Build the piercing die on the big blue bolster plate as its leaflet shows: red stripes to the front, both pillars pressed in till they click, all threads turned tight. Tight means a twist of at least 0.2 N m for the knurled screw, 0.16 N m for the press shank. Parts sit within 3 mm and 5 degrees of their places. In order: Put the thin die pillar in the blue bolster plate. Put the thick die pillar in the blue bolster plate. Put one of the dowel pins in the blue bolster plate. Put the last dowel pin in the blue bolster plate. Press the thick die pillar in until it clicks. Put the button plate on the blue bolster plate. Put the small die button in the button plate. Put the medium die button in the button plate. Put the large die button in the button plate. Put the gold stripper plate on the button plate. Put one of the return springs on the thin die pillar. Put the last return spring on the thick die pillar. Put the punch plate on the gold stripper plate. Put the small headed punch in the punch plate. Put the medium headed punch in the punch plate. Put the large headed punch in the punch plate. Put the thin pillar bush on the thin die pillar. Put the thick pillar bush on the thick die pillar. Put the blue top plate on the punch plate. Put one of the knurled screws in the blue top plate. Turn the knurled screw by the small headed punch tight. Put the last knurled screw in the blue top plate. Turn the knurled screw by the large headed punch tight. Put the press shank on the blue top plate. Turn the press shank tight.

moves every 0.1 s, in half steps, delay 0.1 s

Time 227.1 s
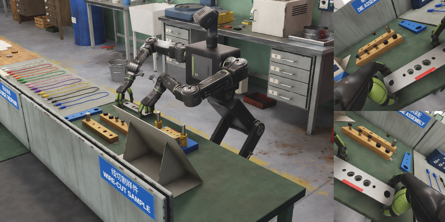C524 R433726803511598486425499434056t515510625i524579626m507584625r490540566l479539559e473659895 L465724766489598514578500563055t515489624i523418625m507419625r490460566l479461559e527677706

Rt500499500i500501500m500495500 Lt501476497i499512499m499510498r500500498l500500498
Rm499495500 Lt503463491i499519497m499517495r500500497
Rm499495500 Lt503461488i498520496m499520494r500500497l501500497
Rm499495500 Lt503461488i498522496m499521494r500500497
Rm500495500 Lr500500497l501499498
Rt500507500i500497500m500497500 Lm500521494r500500497l500500498
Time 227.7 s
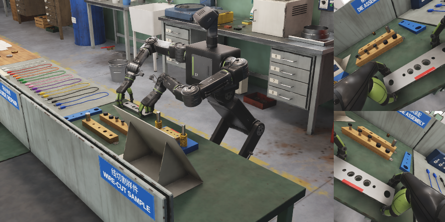C524 R433726803511598486425499434056t515510625i524581626m506580625r490540566l479539559e473659895 L465724766489598514578500563050t515484624i523420625m506420625r490460562l479461556e527677706

Rt501522497i499489499m500490498r500500498l500500498 Lr500500497l500500498
Rt503536492i499482497m499483496r500500497
Rt503538490i498480496m499481495r500500497l500500497 Lr500499498l500499498
Rt503540488i498477495m499478494r500500497
Rr500500497l501501498
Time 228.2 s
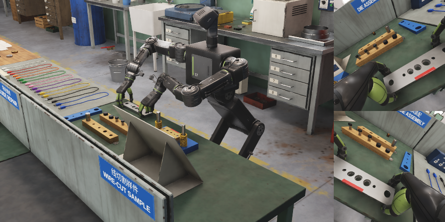C524 R433726803511598487425499434050t515514625i523579626m507579625r490540563l479540556e473659895 L465724766489598514578500563050t515484625i523420625m506420625r490460558l479460553e527677706

Rr500500497l501501498 Lr499499498l500499499
Rr500500497l500501498
R504494500 L502490498
R504480500r500501497l500500498 L502476498r500498499l500499499
R507460491 L505458491
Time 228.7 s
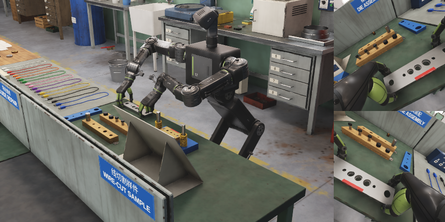C524 R433725803512598487425501434049t515514625i524578626m507578625r490540559l479541553e473659895 L465723766490599514578499563050t515485625i523420625m507420625r490458556l478458551e527677706

R513442477l500501498 L513440477
R522430462 L523430460
R530430449r499501499l500501499 L530432447500502502500
R533438439 L533440437e536466448
R534446433500502500500 L534448431e544472445
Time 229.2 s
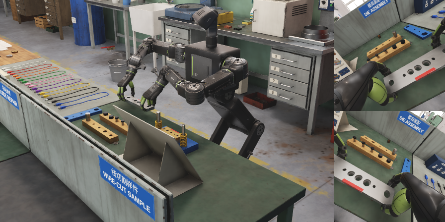C524 R439710792511598487425500434049t515514625i524578626m506578625r490541556l478542551e467658890 L471709755489598514579500562050t515485625i523420625m507420625r490457556l478458551e533669695

R534452433r500502499 L534450431e548472447
R536454434 L536454432500502500500e556476446
R538456432 L538454430e560478450
R538456430e452472424 L538456428e561480455
R538458430500502500500e457468421 L538458428e565482457
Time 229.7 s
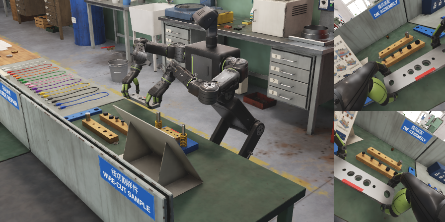C524 R447700775511598486424500435049t515513625i524578626m507578625r490543556l478542551e456654877 L479699737490598514579499561050t515485625i523420625m507420625r490457556l478458551e545664683

R536456432e463468417 L538458428e571482458
R536456432e469468414 L538458428e573482462
R536458432 L538458430500502500500
R536458432500502500500 L538458428
R536458432 L538458428
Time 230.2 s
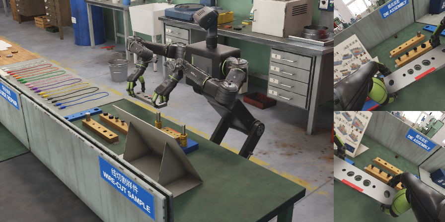C524 R458690753511598486423500436049t515513625i524578626m507578625r490543556l478542551e445644849 L489688715490598515580499560050t515485625i523420625m507420625r490457556l478458551e569660672

R536458430 L538458428
R536456430e502464412 L538458428e574484486
R536456432500502500500e508464414 L538458428500502502500e574484490
R536456434e513468417 L538456428e567490495
R534458431e517472419 L538458428e559492498
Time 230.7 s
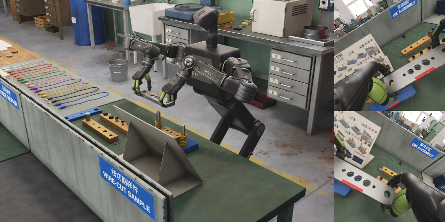C524 R468680733511598487423500437049t515513625i524578626m507578625r490543556l478542551e446636825 L498679695490598515580500560050t516485625i523420625m507420625r490457556l478458551e588657668

R534458431e523472420 L536458428e554492500
R532460431500502500500e527476422 L536460428e550492502
R534464433e531480423 L536464428500502500500e546494503
R534472431e533486425 L536472426
R534484429498502500500e536492426 L538484426
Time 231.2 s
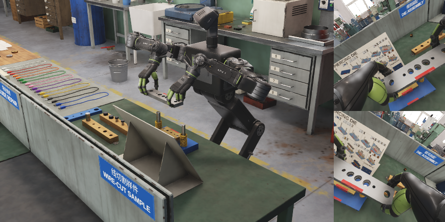C524 R478672713511599487422501437049t515513625i524578626m507578625r490543556l478542551e453629803 L508671674490598515581499559050t516485625i523420625m507420625r490457556l478458551e602655669

R531506435e534504431 L536506432
R524528446e527516443 L529528443
R514540465e517524458 L518542462498500500500
R504544484e507524475 L510542481
R498536498e502520486 L505534494t501460487m499520495
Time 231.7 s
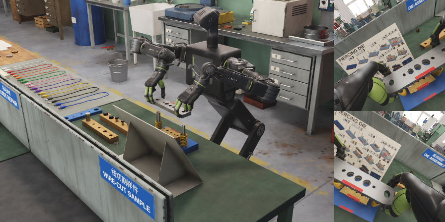C524 R485681699512598487422501438049t515513625i524578626m507578625r490543556l478542551e459633789 L514680660490598515581499559050t516485625i523420625m507420625r490457556l478458551e612658671

R498524504e501516490 L502522500
R497512506500502500500e500508496 L502512502
hold
hold
hold
